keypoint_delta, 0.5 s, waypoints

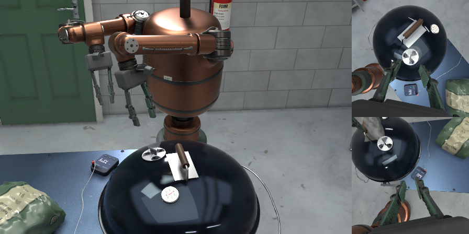R -258 853 1378, 19 87 -46, -93 0 -38, 30. L -96 807 1192, 27 94 -23, -73 5 -68, 60. Camera 1126, 1 56 83, 100 -2 0

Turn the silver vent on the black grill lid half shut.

R500500500 L500498501500500498500501498
